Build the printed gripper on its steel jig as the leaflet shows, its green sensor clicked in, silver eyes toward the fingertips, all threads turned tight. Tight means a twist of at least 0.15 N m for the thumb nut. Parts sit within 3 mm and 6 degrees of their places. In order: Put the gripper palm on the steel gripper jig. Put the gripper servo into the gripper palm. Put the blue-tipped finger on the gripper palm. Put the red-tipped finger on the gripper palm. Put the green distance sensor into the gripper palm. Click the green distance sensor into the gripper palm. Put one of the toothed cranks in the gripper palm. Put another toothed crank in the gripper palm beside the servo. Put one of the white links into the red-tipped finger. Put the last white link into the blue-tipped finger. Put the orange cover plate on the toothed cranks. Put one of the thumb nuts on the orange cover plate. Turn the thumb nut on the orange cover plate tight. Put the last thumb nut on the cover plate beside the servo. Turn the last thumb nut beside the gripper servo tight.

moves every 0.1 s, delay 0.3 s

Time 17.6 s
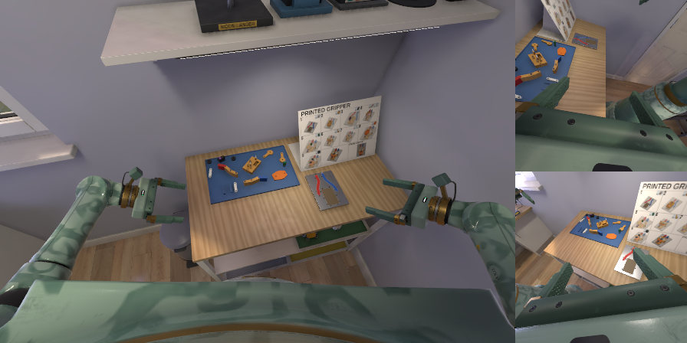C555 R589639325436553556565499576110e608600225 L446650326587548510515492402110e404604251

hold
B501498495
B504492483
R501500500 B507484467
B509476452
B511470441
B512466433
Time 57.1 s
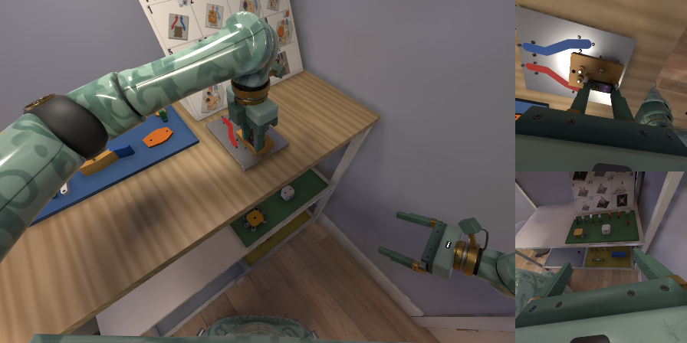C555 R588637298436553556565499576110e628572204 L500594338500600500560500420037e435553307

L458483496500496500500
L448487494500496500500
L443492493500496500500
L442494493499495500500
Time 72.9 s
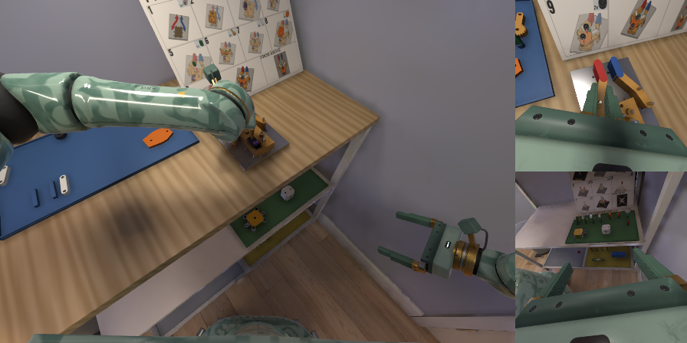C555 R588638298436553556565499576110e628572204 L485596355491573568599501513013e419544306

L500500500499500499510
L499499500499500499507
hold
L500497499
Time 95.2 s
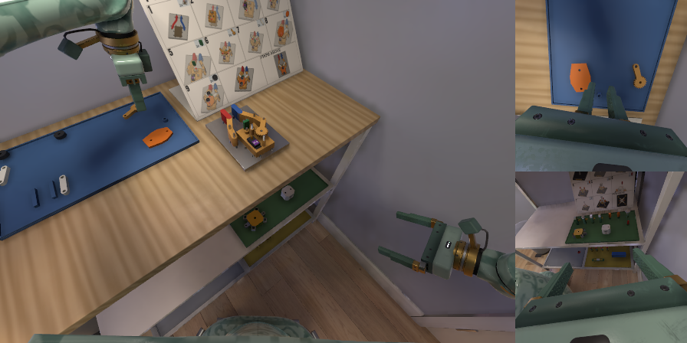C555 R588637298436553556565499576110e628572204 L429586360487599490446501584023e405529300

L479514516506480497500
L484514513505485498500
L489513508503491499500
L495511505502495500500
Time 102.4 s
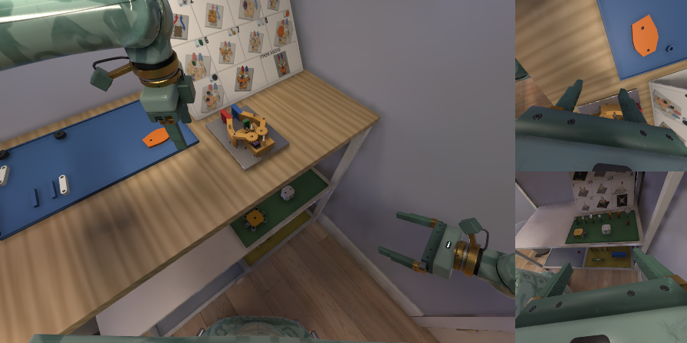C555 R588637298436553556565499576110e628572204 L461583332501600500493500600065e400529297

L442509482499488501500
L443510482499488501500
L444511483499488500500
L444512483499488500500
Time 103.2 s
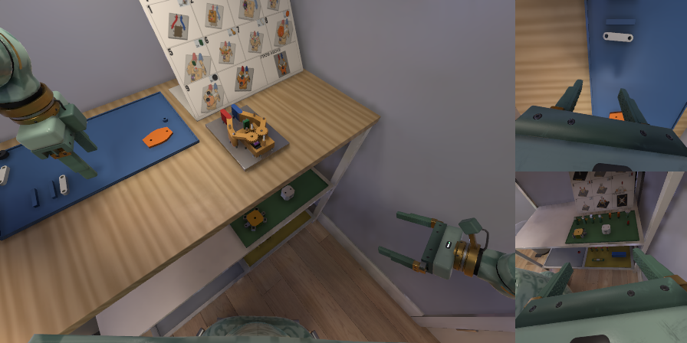C555 R588637298436553556565499576110e628572204 L414590318501600499459501591065e370534263

L478511493500496500500
L487510496500498500500
L494506498
L498502500500499501500
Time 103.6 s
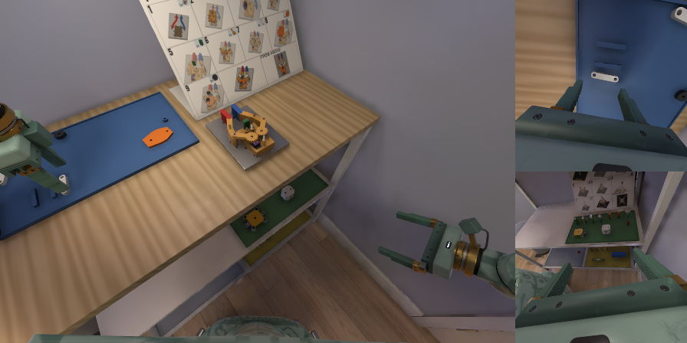C555 R588637298436553556565499576110e628572204 L398595313501600499449501586065e366537250

L500499500
L501499499500500500500
L501500499
L500505500
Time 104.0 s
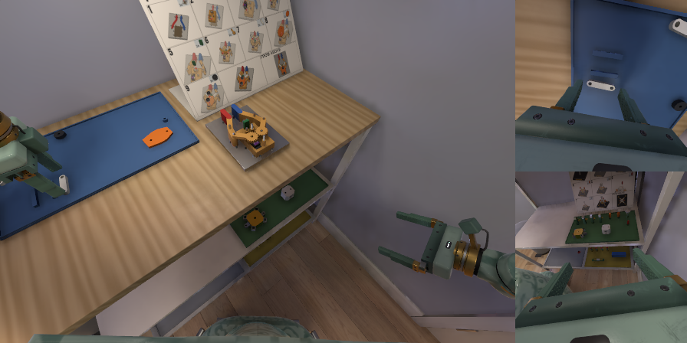C555 R588637298436553556565499576110e628572204 L395598313500600499447501585065e365537247

L500510500
L500511500
L500508500
L500504500
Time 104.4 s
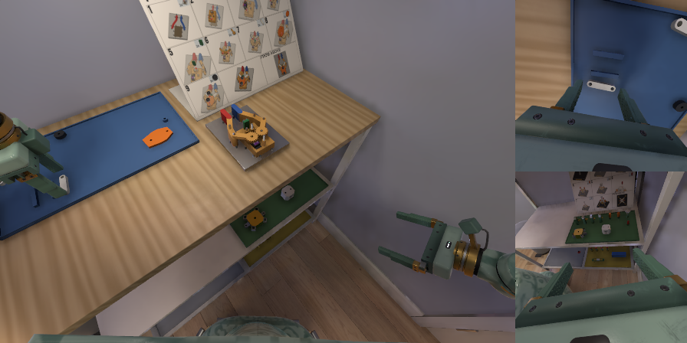C555 R588637298436553556565499576110e628572204 L396599313500600499447501585065e365537247

hold
hold
L500499499500500500460
L500499499500500500460
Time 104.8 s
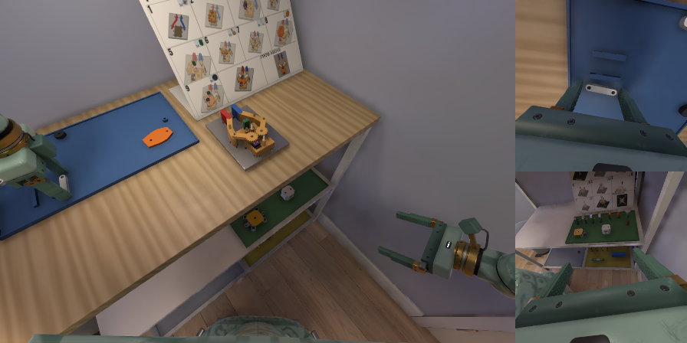C555 R588637298436553556565499576110e628572204 L396602313501600499448501585065e365538248

L500500500500500500460
L500500500501500500490
L500498500500500500490
L502492502500501500490
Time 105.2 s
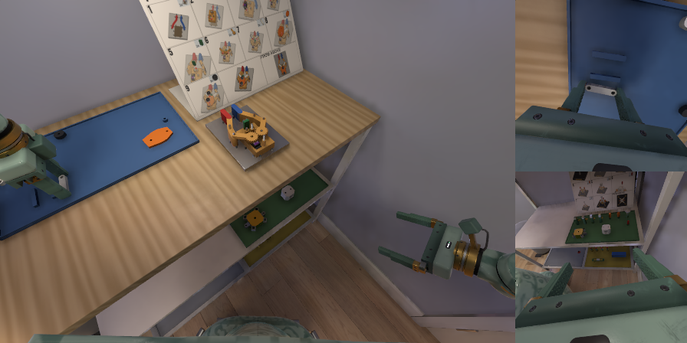C555 R588637298436553556565499576110e628572204 L396602313501600499448501585054e365538248

L505487507500502500500
L511485517500505500500
L517486527500507500500
L523490537500510500500e514494541
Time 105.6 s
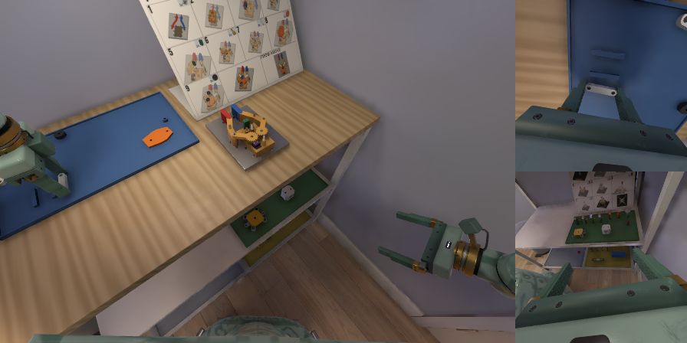C555 R588637298436553556565499576110e628572204 L396600314501600500448500586054e365538248

L527494542500512500500
L527498542501512500500
L525503538501511500500
L520507532501509500500
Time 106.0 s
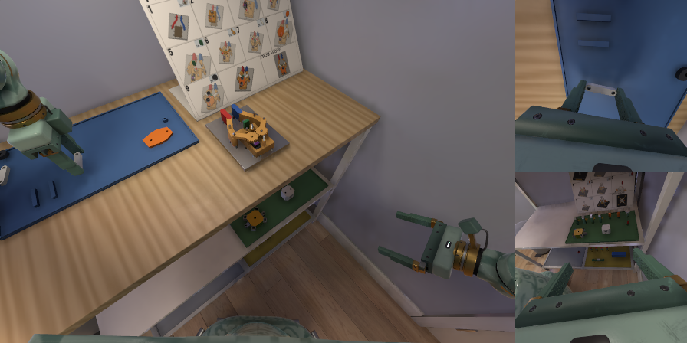C555 R588637298436553556565499576110e628572204 L404596326501600499459501591054e369537260

L516509525501507500500
L510511516501505500500
L506510508
L502506503
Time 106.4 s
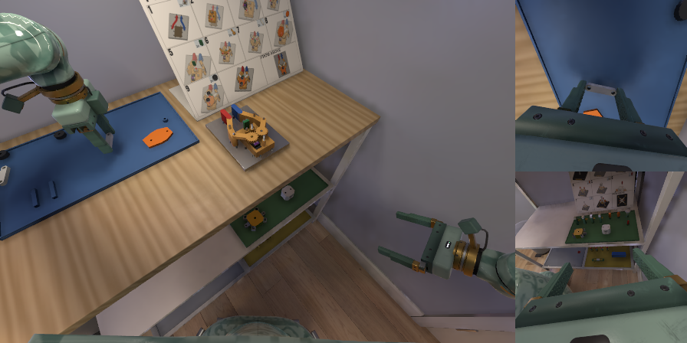C555 R588637298436553556565499576110e628572204 L414597341501600499473502596054e378537277

L500502501
hold
hold
L500501499500501501500
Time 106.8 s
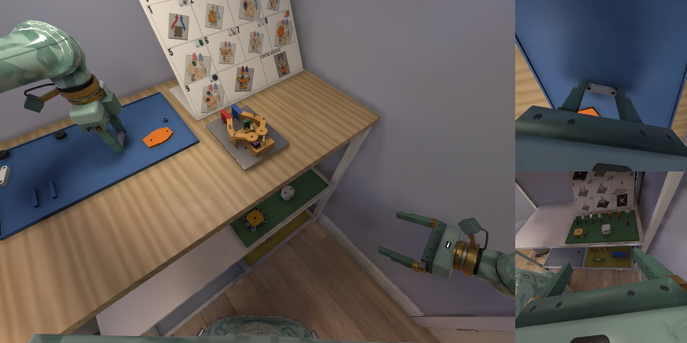C555 R588637298436553556565499576110e628572204 L416601345501600499476501597054e382539281

L499503499
L499503499
L499503499
L500502500
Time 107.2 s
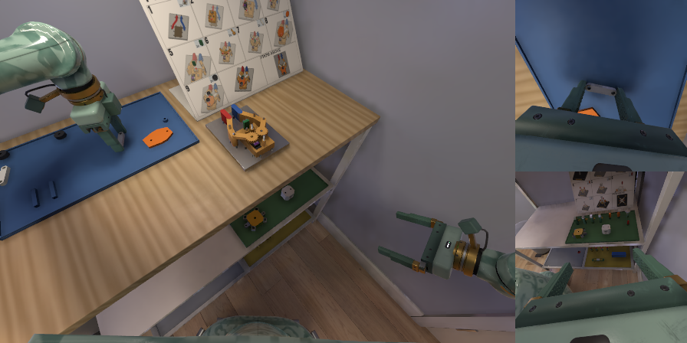C555 R588637298436553556565499576110e628572204 L416601345500600499477501597054e382539281

L500502500
hold
hold
L500500499500500500511
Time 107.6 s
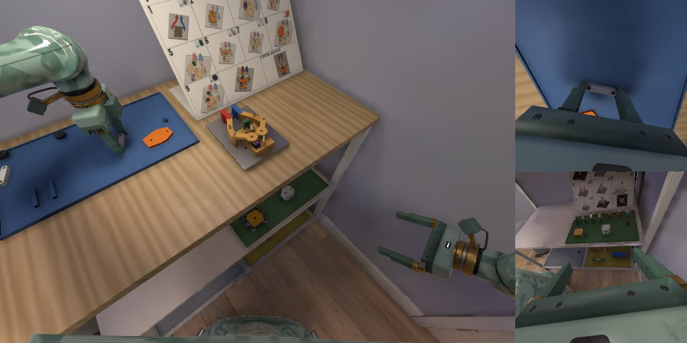C555 R588637298436553556565499576110e628572204 L416603345500600499477501597054e382540281

hold
hold
L500499500
hold
hold
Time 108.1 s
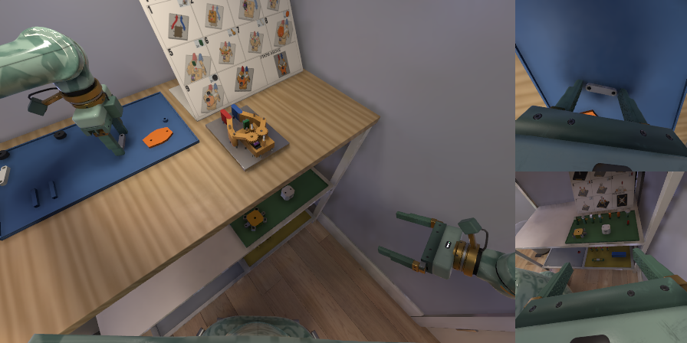C555 R588637298436553556565499576110e628572204 L416603345500600499477501597065e382540281

L499498499
L498492499500499500500
L495486497500496500500
L489483494500490500500
L482483491500484500460
L476486488500478500460
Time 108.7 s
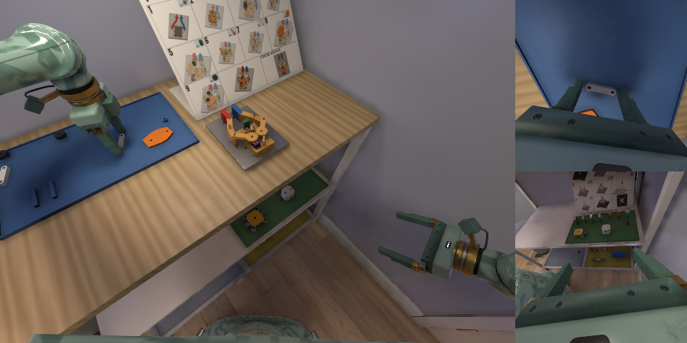C555 R588637298436553556565499576110e628572204 L415600344500600499474501597065e381538281

L471488485500474500460
L468491484500472500500
L468493484500471500500
L467496484500471500466
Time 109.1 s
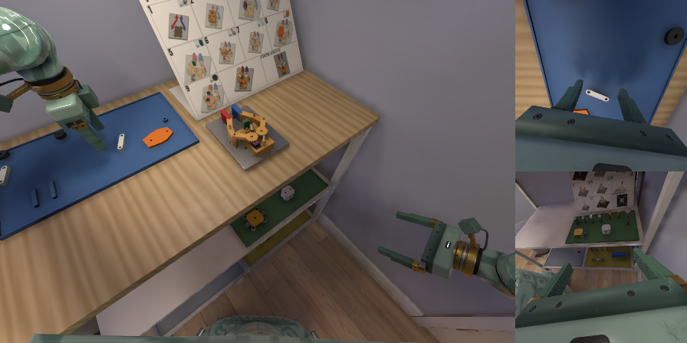C555 R588637298436553556565499576110e628572204 L405594340500600500447500585065e376535273

L467497484500471500500
L467499483499471500500
L467499484499471500500
L467500484500471500500
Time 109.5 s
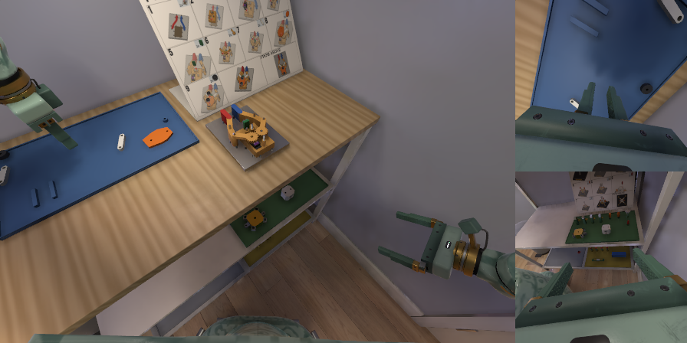C555 R588637298436553556565499576110e628572204 L392592333500600500416500555023e370535263

L467501484500471500500
L467503484500471500500
L468504484500472500500
L470505485500474500500
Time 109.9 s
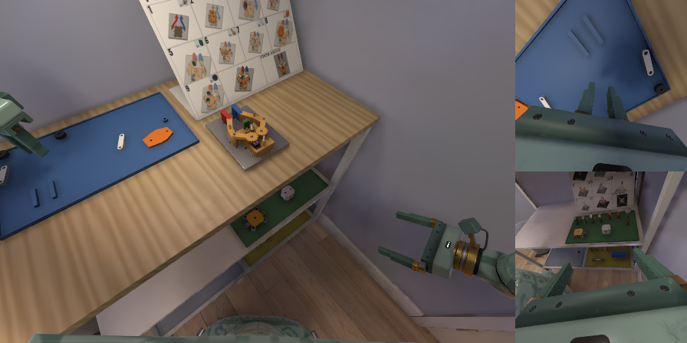C555 R588637298436553556565499576110e628572204 L379592327501600500402501520023e368535257

L472505486500476500500
L477507488500480500500
L482508491500484500500
L488508494500489500500
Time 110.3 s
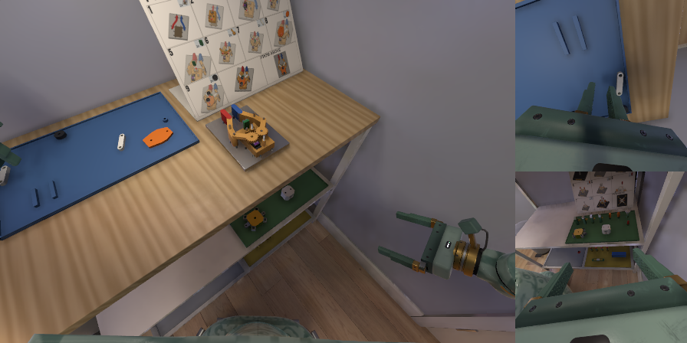C555 R588637298436553556565499576110e628572204 L366594321501600500402501480023e366536249

L492507496500493501500
hold
L499501499
hold
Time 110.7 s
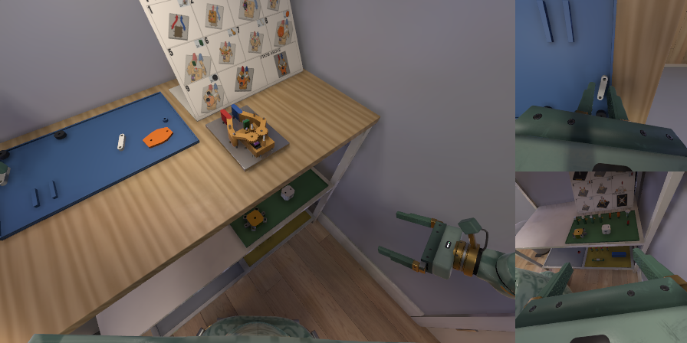C555 R588637298436553556565499576110e628572204 L359597318501600500409501459023e365537246

hold
L500504500
L500508500
L501509500
L500507500
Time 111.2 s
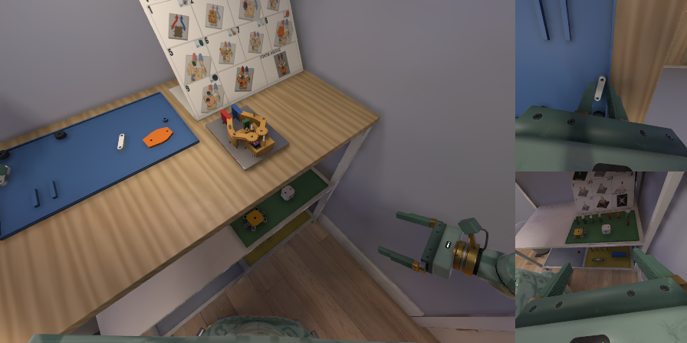C555 R588637298436553556565499576110e628572204 L358598317500600500409500458023e365537245

hold
L500501499500500500477
hold
hold
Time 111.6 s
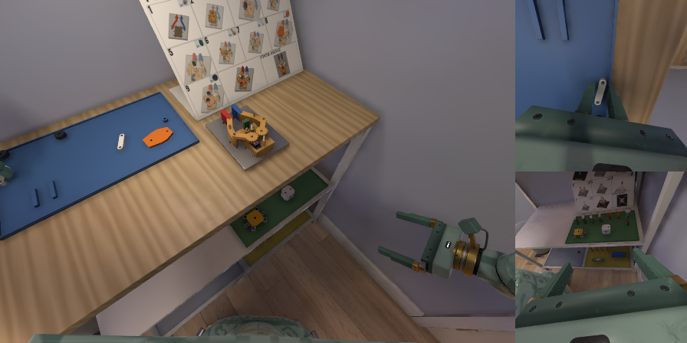C555 R588637298436553556565499576110e628572204 L358601318501600500409500458023e365537246

hold
L500498500
L502492501500501500500
L505485501500502500500
L514480503500506500500
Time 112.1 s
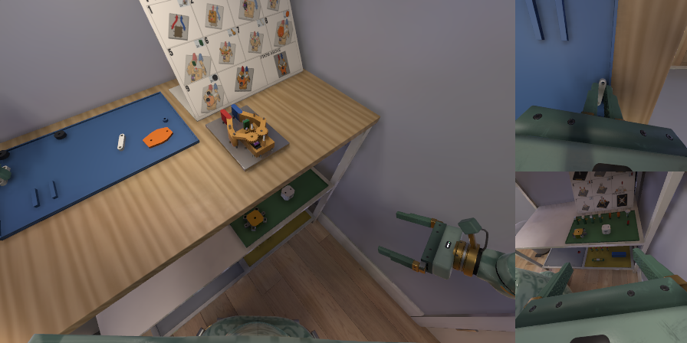C555 R588637298436553556565499576110e628572204 L359602317501600500409500458012e365537246

L523478505500511500500
L533478508500516500500
L540480509500519499500
L544483510500521499500e503493516
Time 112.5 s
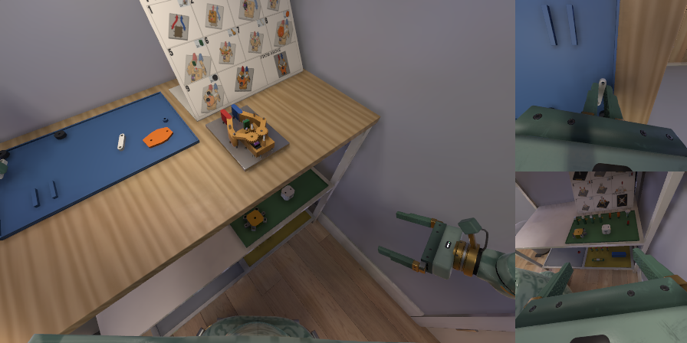C555 R588637298436553556565499576110e628572204 L363595319500600500407501464012e365537246

L546486511499522500500e505491520
L547488511500522500500
L547490511500522500500
L546491511500522499500
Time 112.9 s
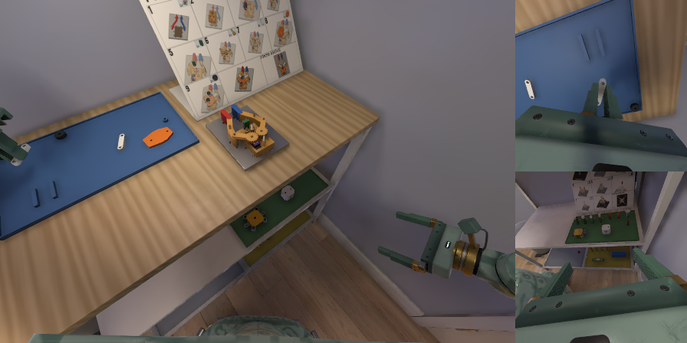C555 R588638298436553556565499576110e628572205 L379587322500600500400500492012e366535250

L547492511500522499500
L547493511500522500500
L547494510500522500500
L547494510500522499500
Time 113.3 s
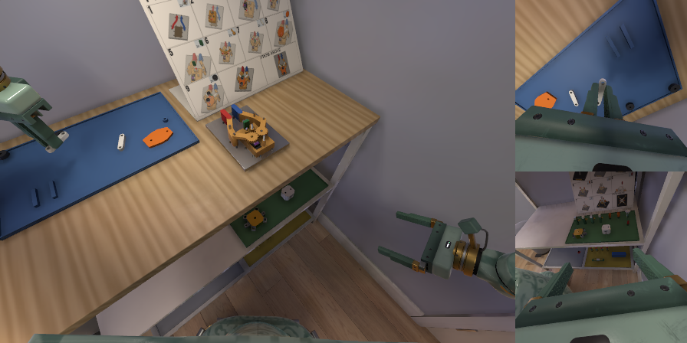C555 R588637298436553556565499576110e628572204 L399583327500600500403500524012e369532260

L547495511500522499500
L547496511500522500500
L547497511500523500500e524494530
L546498511500523499500
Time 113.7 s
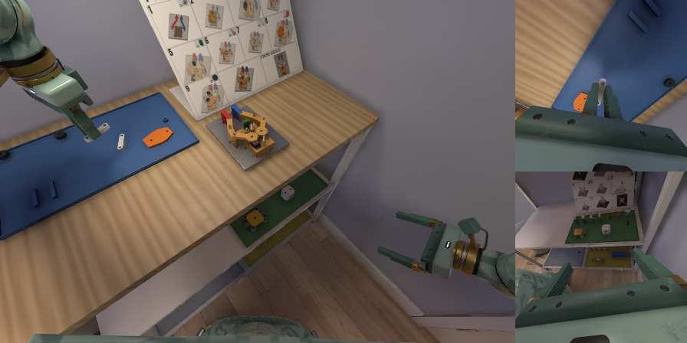C555 R588637298436553556565499576110e628572204 L422581332500600499418501558012e377530275

L547498511501522499500
L547499510501522499500
L547499510500522500500
L547501511500522500500
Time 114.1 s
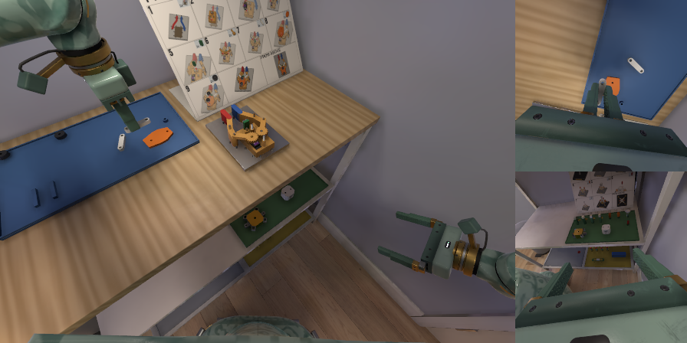C555 R588638298436553556565499576110e628572205 L439580336500600499439501579012e385528285

L547502511501522500500
L546503511501522499500
L546504510501522499500
L543506510501521500500
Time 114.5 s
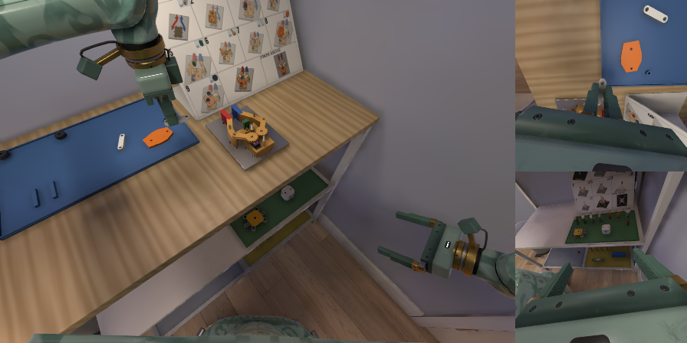C555 R588638298436553556565499576110e628572204 L462580341500600499471501596012e404529299

L539508509501519500500
L532510508500515500500
L525511506501512499500
L516511504501508499500
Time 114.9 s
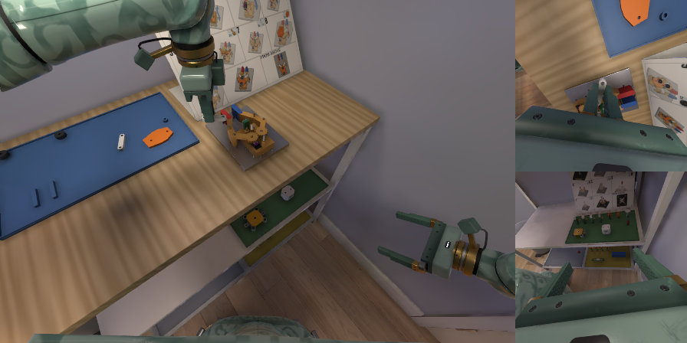C555 R588638298436553556565499576110e628572204 L478582345500600499499501600012e416532305

L508510502501504500500
L502506501
L500502500
hold
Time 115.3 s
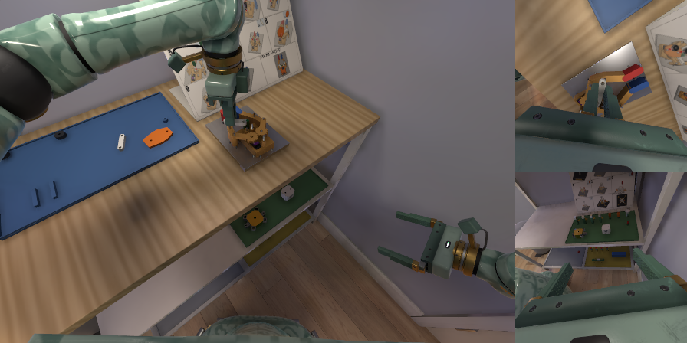C555 R588638298436553556565499576110e628572204 L488587347500600499514501599012e427536308

hold
L500501501
L501502502500501500500
L501503502
L501503501
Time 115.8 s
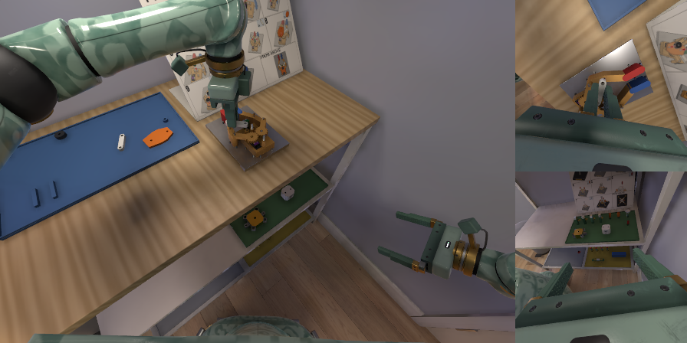C555 R588638298436553556565499576110e628572204 L488588347500600499515501599012e428537308

L501503500
L500503500501500500500
L500504500
L500504500
